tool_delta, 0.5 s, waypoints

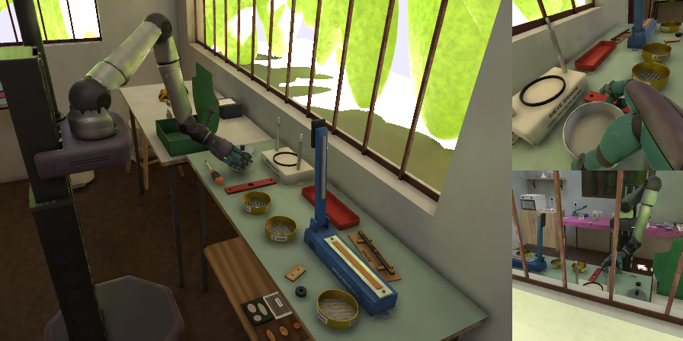R -38 728 1372, 62 70 35, 58 -10 -81, 96, tips 19 -9 124, 22 112 121, 4 100 123, -13 96 122, -29 112 97. Base. Camera 803, 2 50 87, 100 -3 0

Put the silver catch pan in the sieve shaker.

R509504493499499502489t499510502i500500500m500495500r501495500l500500500
